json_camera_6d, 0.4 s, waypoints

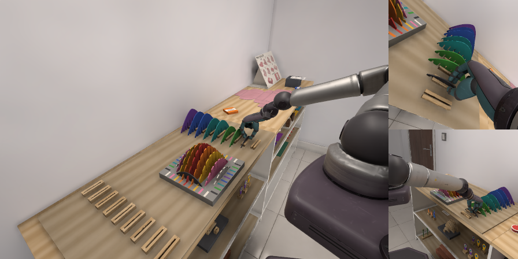R 262 31 935, -1 86 51, -80 -32 51, 14, tips 15 32 124, 23 61 125, 6 61 125, -10 40 66, -21 39 60. Base. Camera 524, -5 -88 -48
{"arm": {"position": [0.262, 0.031, 0.935], "rotation": [-0.604, 0.403, -0.688, -0.797, -0.317, 0.514], "gripper": 0.014, "thumb": [0.015, 0.032, 0.124], "index": [0.023, 0.061, 0.125], "middle": [0.006, 0.061, 0.125], "ring": [-0.010, 0.040, 0.066], "little": [-0.021, 0.039, 0.060]}, "base": [0.000, 0.000, 0.000]}

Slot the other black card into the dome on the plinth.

{"arm": {"position": [0.262, 0.035, 0.936], "rotation": [-0.602, 0.407, -0.687, -0.798, -0.316, 0.513], "gripper": 0.014, "thumb": [0.015, 0.032, 0.124], "index": [0.024, 0.062, 0.125], "middle": [0.006, 0.061, 0.125], "ring": [-0.010, 0.040, 0.065], "little": [-0.021, 0.039, 0.060]}, "base": [0.000, 0.000, 0.000]}
